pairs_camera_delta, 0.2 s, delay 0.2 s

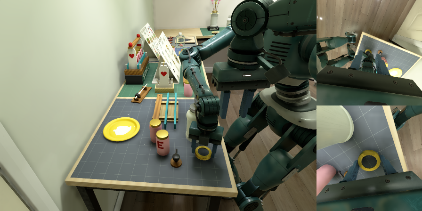R 171 175 690, 4 84 55, 93 17 -33, 61. L 181 16 441, 5 84 54, -100 6 -1, 38. Base. Camera 1316, -5 -84 -54

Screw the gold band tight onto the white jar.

R: position x=-10 y=-93 z=-31 rotation rx=-0.5 ry=+0.1 rz=+0.0 grip=-10 | L: position x=+0 y=+0 z=+0 rotation rx=-2.4 ry=-43.3 rz=-27.5 | base forward=+0 left=+0 turn_left=+0.0
